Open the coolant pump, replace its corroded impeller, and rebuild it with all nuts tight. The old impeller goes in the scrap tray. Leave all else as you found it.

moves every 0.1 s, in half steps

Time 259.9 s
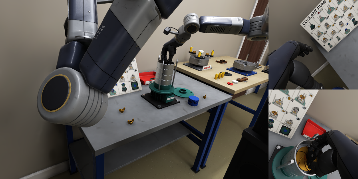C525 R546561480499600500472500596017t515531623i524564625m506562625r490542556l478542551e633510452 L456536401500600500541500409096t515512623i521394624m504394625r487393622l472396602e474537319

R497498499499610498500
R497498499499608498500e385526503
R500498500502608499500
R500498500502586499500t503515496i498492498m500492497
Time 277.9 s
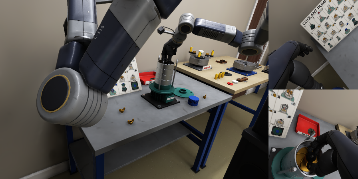C525 R546561480500600501484499599023t511527624i525563625m507568626r490543556l478542551e628523446 L456537401500600500541500409096t515512623i521394624m504394625r487393622l472396602e474537319

Rt503495500i499508500m500503500r500500503
Rt503497500i499505500m500501500r500498506l501498505
Ri499502500r500499503l501499504
Rt502500500i499500500r500497504
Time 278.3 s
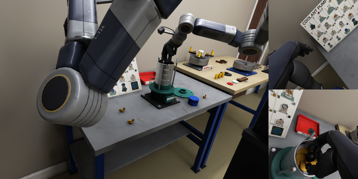C525 R546561481500600501484499599033t514523624i524570625m507571626r490541561l478540555e628523446 L456537401500600500541500409096t515512623i521394624m504394625r487393622l472396602e474537319

R501488497t501494500i499507500m500507499r500498504l500500502
R501464497t501487500i500513500m500513499e497482515
R504444500l500500502e498472521
R512434505500496500500r500501501
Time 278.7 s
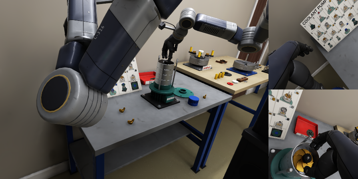C525 R546555481500600501484499599054t515512624i524582625m507582625r490539565l478540557e628520448 L456537401500600500541500409096t515512623i521394624m504394625r487393622l472396602e474537319

R528442515500494500500r500501501l500500502
R558466533500490500500
R579490549500488500500r500500501l501500501e575490475
R588498554500488500500e577490467
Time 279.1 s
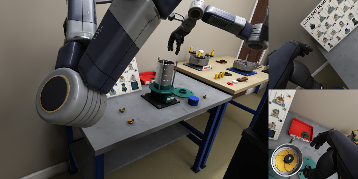C525 R557547488500600501477499597059t515510624i524583625m507584625r490540566l478540559e639516447 L456537401500600500541500409096t515512623i521394624m504394625r487393622l472396602e474537319

R588502554500488500500e570494462
R586510553500486500500e562498459
R579524549500486500500e551504460
R568548541500488500500e538514460
